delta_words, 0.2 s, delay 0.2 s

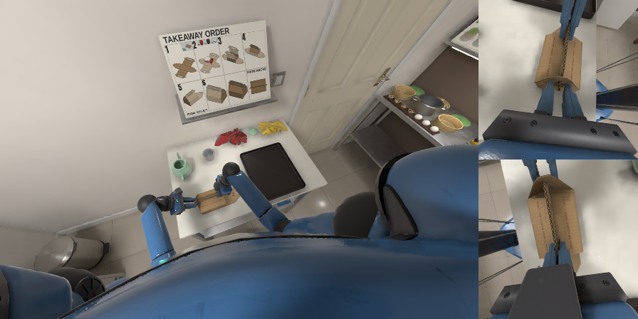R -106 815 286, -32 94 -12, -35 0 94, 8. L -235 820 238, 63 74 23, 35 0 -94, 20. Base. Camera 906, 0 85 52, 100 0 0

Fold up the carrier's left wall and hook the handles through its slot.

R up 3 near 1 tipaway 0 open 22 L left 3 down 1 near 1 tipaway 0 B500500500
